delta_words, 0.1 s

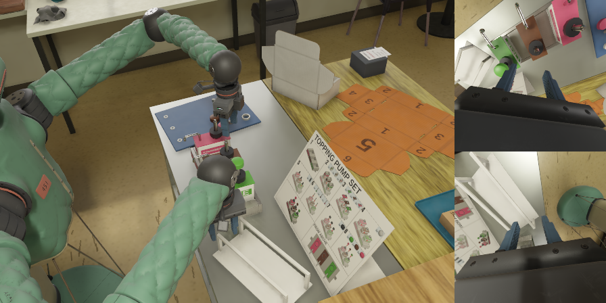R -62 881 658, 0 100 0, -95 0 -32, 46. L -41 821 1006, 1 100 0, 37 0 93, 54. Camera 1082, -4 68 74, 100 6 0

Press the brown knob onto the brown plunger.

R right 0 L left 10 down 6 away 52 ccw 1
